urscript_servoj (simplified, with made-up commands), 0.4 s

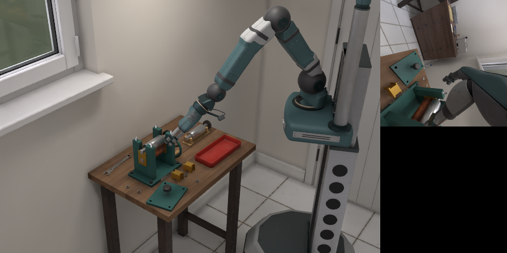R joints -31 28 117 -14 -49, 564 289 217, 54 -21 -82, 36 93 0, 96, tips 15 -12 123, 23 103 125, 6 106 125. Torso joints 658. Base. Camera 168 1896 1266, 18 -84 -52, -98 -21 0
servoj([-0.5475, 0.4815, 2.0461, -0.2454, -0.8630])
rq_move(0)
set_thumb([0.015, -0.012, 0.123])
set_index([0.023, 0.103, 0.125])
set_middle([0.006, 0.106, 0.125])
set_torso([0.658])
set_base([0.000, 0.000, 0.0000])

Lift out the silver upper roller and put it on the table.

servoj([-0.5332, 0.4891, 2.0030, -0.1708, -0.7764])
rq_move(58)
set_thumb([0.015, 0.005, 0.124])
set_index([0.023, 0.092, 0.125])
set_middle([0.006, 0.093, 0.125])
set_base([0.000, 0.000, 0.0002])
